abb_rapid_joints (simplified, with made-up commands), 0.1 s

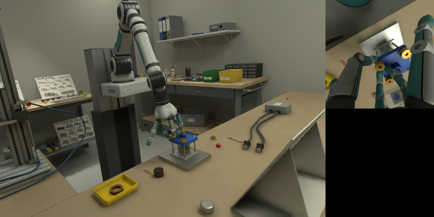R joints 20 39 108 18 29 -41, 572 -149 115, 14 11 -98, 99 8 15, 29, tips 0 -23 147, 111 -36 131, 12 18 146, -14 18 147, -113 -37 129. Torso joints 741. Camera 1166 -801 465, -68 70 -25, 73 68 -8
MoveAbsJ [20.3,38.8,107.6,17.9,29.5,-40.6], v10, fine, tool0;
g_MoveTo 28.6;
Set_thumb [0.0,-23.0,146.8];
Set_index [110.9,-36.0,131.0];
Set_middle [11.6,17.5,145.8];
Set_ring [-13.6,18.4,146.5];
Set_little [-112.7,-36.7,129.1];
Set_torso [741.3];

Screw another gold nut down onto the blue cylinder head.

MoveAbsJ [20.2,38.9,107.5,17.4,29.6,-65.7], v20, fine, tool0;
g_MoveTo 30.1;
Set_thumb [0.0,-22.5,146.9];
Set_index [113.1,-36.8,128.9];
Set_middle [13.4,18.8,147.1];
Set_ring [-13.6,17.9,146.5];
Set_little [-112.9,-36.7,129.0];
